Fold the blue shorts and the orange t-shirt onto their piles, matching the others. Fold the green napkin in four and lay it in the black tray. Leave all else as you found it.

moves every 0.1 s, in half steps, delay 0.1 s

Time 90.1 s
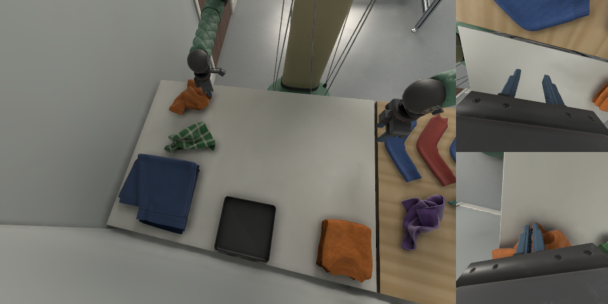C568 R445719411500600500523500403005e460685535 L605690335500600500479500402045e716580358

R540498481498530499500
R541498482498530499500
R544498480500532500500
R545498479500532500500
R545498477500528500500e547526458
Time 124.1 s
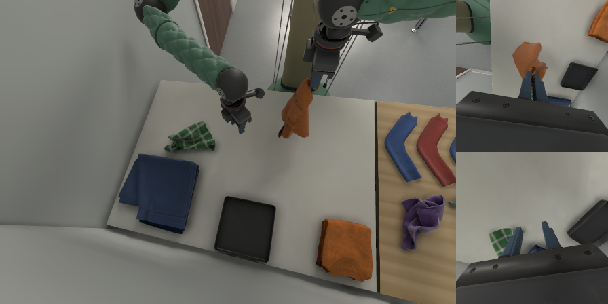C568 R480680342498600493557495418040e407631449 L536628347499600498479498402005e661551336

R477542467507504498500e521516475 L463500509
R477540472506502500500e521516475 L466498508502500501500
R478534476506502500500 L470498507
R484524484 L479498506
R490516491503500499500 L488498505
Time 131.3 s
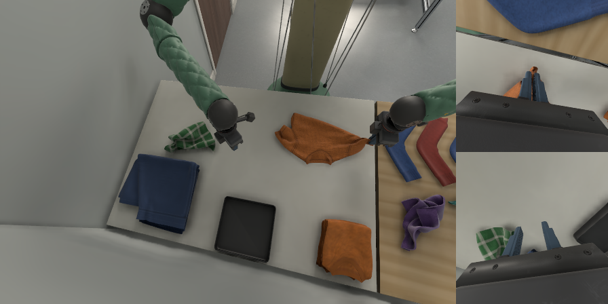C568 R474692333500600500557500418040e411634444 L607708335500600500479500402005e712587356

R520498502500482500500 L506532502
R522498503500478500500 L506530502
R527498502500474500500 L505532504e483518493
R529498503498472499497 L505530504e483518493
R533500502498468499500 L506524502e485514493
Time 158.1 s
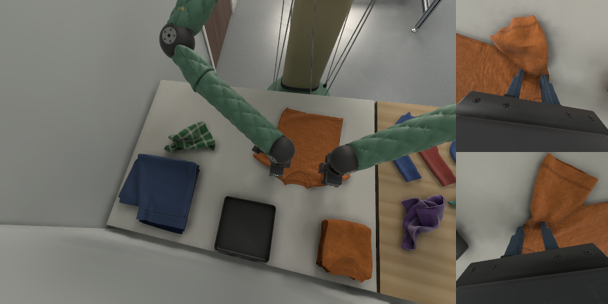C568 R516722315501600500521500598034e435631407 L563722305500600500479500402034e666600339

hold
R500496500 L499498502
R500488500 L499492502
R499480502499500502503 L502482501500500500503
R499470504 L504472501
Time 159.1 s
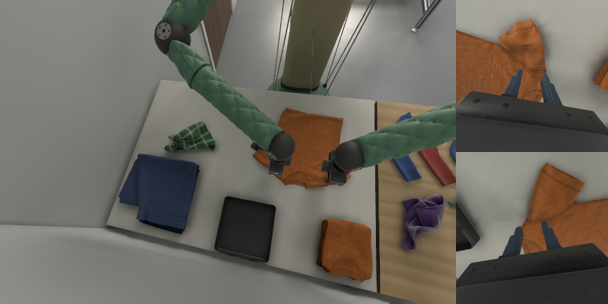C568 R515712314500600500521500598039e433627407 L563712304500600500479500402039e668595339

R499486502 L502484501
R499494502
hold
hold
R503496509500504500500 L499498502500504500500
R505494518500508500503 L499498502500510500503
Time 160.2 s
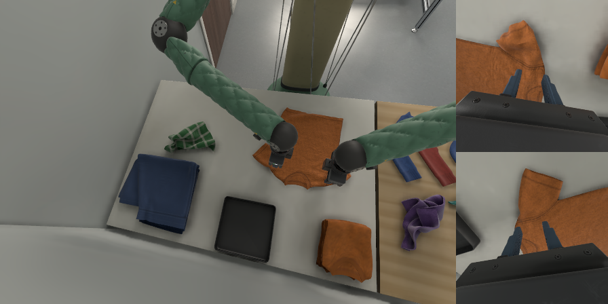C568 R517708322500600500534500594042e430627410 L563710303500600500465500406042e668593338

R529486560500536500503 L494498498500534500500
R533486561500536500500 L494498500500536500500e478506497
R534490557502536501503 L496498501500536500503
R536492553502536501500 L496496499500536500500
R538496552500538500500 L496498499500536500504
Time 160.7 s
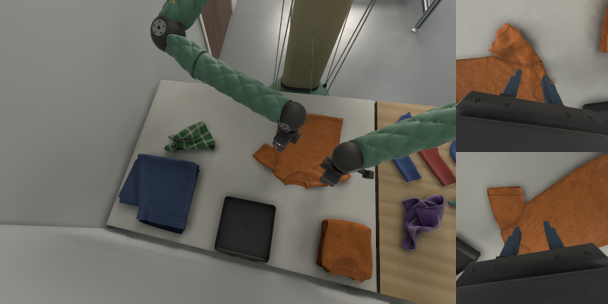C568 R525705336500600500562500579046e428630415 L561710303500600500438500422042e666592338

R541496549500538500500 L496498501499536502500e480504496
R546498546500536500500 L496498501500536500500
R554498542500536500500 L496496501500538500500
R558500542500536500500 L496496501500538500500
R563500539500538500500e540536487 L497498501500538500500
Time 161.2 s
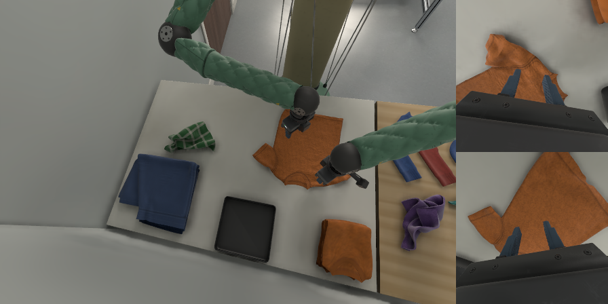C568 R536705348500600500585500553046e431639417 L559710302500600500415500447046e664591337

R566502536500538500500 L498498499500536500500
R567502534500536500500 L498500499500536500500
R569502533500536500500 L497502501500536500500e480506498
R566502529500536500500 L497502501500536500500
R567502528500536500500 L496502501499536502500
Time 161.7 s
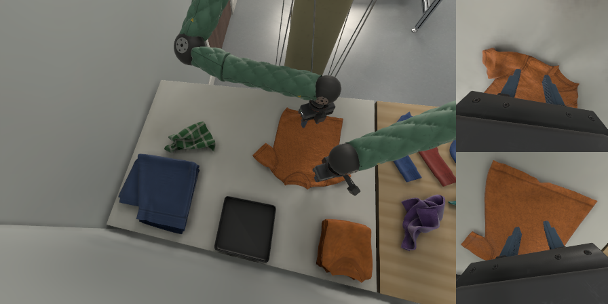C568 R554706357500600500598500522046e442649415 L559711302500600501402500479046e662591337

R562504528500536500500 L497504503499536502500
R559506525500536500500 L497504501498536499500
R552512523500534500500 L497504501498534499500
R545516518500530500500e540532500 L497504503500530500500e480510498
R535520515498524499500 L497504503500524500500
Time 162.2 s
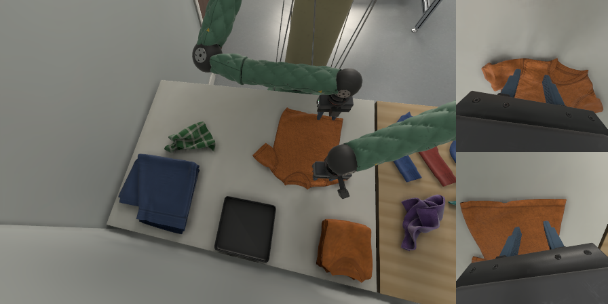C568 R569708363500600500600500492046e456660415 L558712302500600500400500509046e661592337

R530520512498520499500 L497502503500520500500
R520518510500516500500 L499500502500516500500
R515512507501510498500 L499500502500512500500
R507512504 L499504502
R501514503500502500500 L499510502
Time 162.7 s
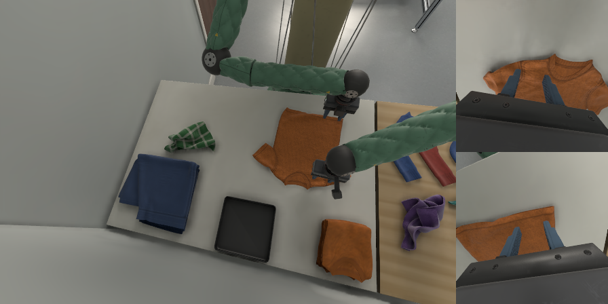C568 R577713366500600500596500472046e462666417 L557714302500600500404500529046e660592336

R499518502 L499516502
R497522501 L499522502
R497524501 L499524504
R499522502 L499522504
R499518504 L499518502
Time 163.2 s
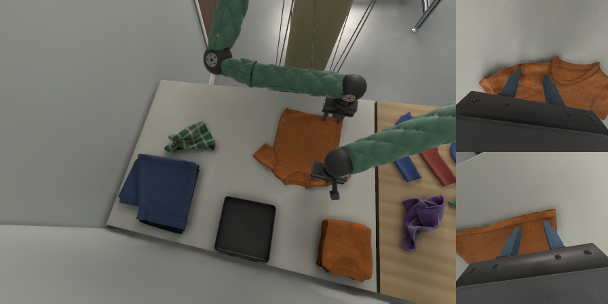C568 R577719366500600500596500471046e463668419 L557719302500600501404500529046e659596337

R499514504 L499514502e481514500
R499506502 Le481514500
R499502502
L499506502
hold
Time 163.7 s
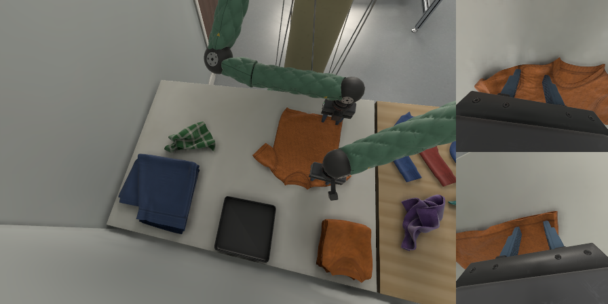C568 R577722366500600500596500471046e464669420 L557722302500600500404500529046e657597337

R499502502500500500491 L499506504500500500492
R497502503 L497506503
R494502505500500500490 L494506505500500500490
R492502504500500500496 L494506506500500500495
R492502504500500500490 L494506506500500500490
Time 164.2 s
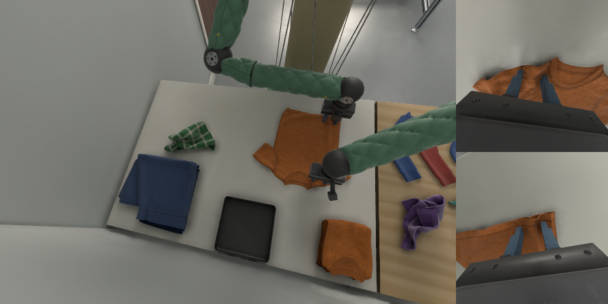C568 R577722366500600500596500471036e463669420 L557722302500600500404500529036e657597337

R492502504 L493506508
R492502506500500500495 L493506508500500500496
R492502506 L491506508
R494502505500500500494 L494506506500500500493
R492502504 L494506506
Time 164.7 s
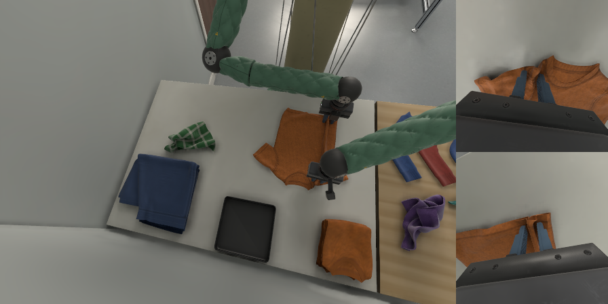C568 R575722367500600500596500471016e462668421 L555722302500600500404500529016e656597337

R492502504500500500494 L494506506500500500495
R492502506 L492506506
R494502506500500500497 L494506506500500500496
R492502504 L494506506
R492502504 L494506506
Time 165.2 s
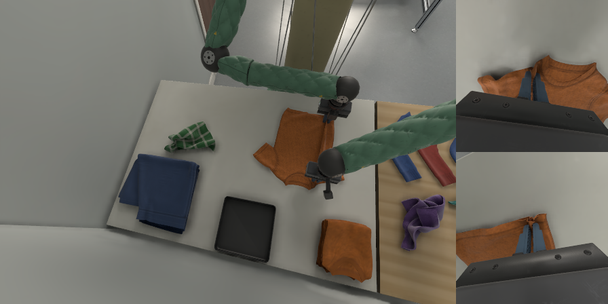C568 R574722367500600500596500471007e460668422 L554722302500600500404500529006e654598337

R492502504 L493506508
R492502504 L493506508
L494506506
hold
hold
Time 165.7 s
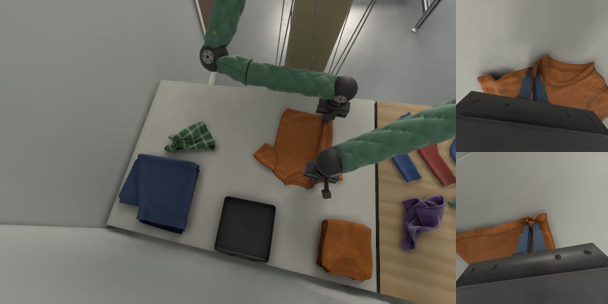C568 R573722367500600500596500471007e459668422 L552722303500600500404500529006e654598337

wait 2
R497498503 L498500506
R494492505 L496496505
R492484504e493490489 L494488506500500500490
R492476504 L492476506e487492496
R492468506500500500495 L489468507
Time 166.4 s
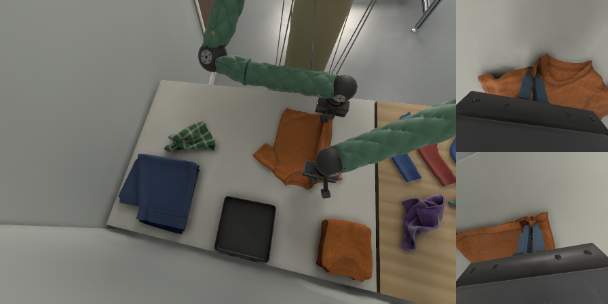C568 R571720368500600500596500471006e458667422 L552721304500600500404500529005e654598337

R487464508 L486462506
R483464507499500502500 L483462507501500503500
R481464507501500504500 L481464508503500505500
R479466508502500507500 L481468508502500507500
R476468509503500509500 L476468509502500507500
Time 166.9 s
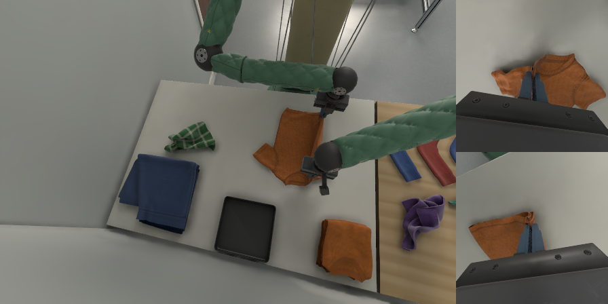C568 R567711369498600500596502471003e455665421 L547712305498600501404497529005e654593336

R474470510503500509500 L474466510501500509500
R472468510503500509500 L471466512503500509500e490500499
R471470512503500509500e485476487 L472470510503500509500
R469470511503500509500e478460476 L468468509503500509500
R469472511503498509500e473448466 L469472511501500509500
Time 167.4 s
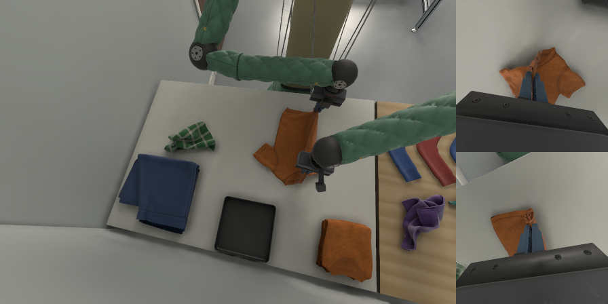C568 R560704371490599503595510471003e451660419 L540704307490599504405489529005e654590335

R470472509503500509500e471438459 L469472511501500509500
R469474511503500509500e473436460 L469474513503500509500
R469474511503500509500e474436464 L469474513503500509500
R469474511503500509500e475436467 L469474513503500509500
R469476511503500509500e479438468 L471476512503500509500
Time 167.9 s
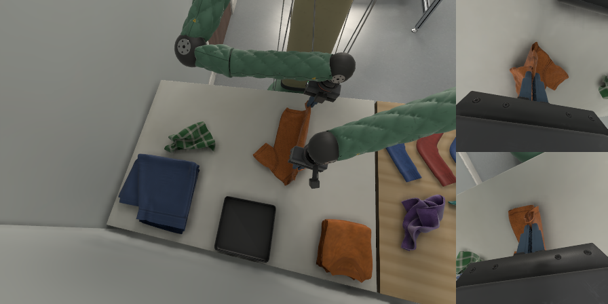C568 R552697374482598505594519472003e443645410 L532697310482598506406481529005e653590335

R472480510503500509500e481446475 L474480510501500509500
R478484510502500507500e486458483 L478482510500500506500
R485486508501500504500e490464484 L483486507501500504500
R490490505501500503500e494472486 L490490505501500504500
R495494503501500503500e497484491 L494494505
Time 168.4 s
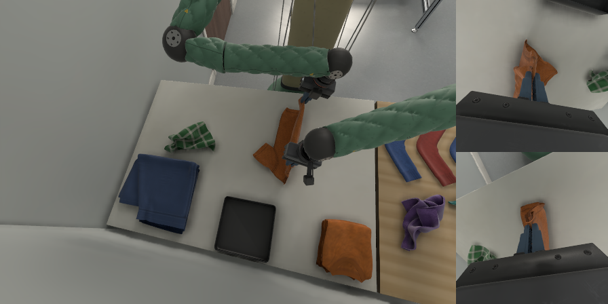C568 R545693376476597507593525472003e438632405 L525693312476597508408475529005e652590335

R499496502e501494496
hold
hold
hold
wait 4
R506498502e506490487 L504496501
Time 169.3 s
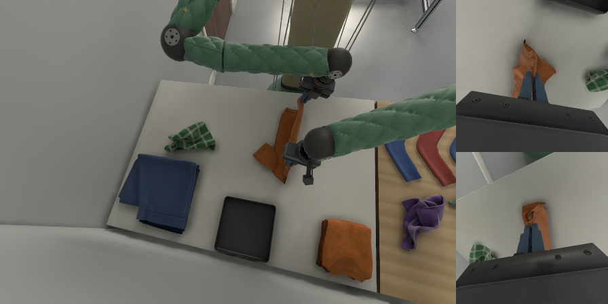C568 R545693376475597507593526472003e438630404 L525693312475597508408474529005e652590335

R509498499501500503500e512480476 L509498499501500503500
R513498498503500505500e520478469 L513498498503500505500
R518498497502500507500e527478467 L518498497502500507500
R522500497501500509500e536480461 L523500495501500509500
R525502495503500511500e539478458 L527502494503500511500
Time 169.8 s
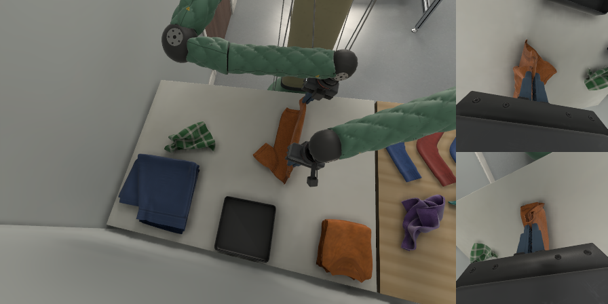C568 R548693375472596509592529472003e441625398 L528693311472596509409470528005e656591336

R527506496505500512500e547472452 L527506496503500511500
R527504496503500511500e548460448 L527506496503500511500
R525508495503500509500e547456450 L522508497503500511500
R523510495504500508500e548458454 L522510497503498509500
R520514496501500509500e549464459 L520514498503500509500
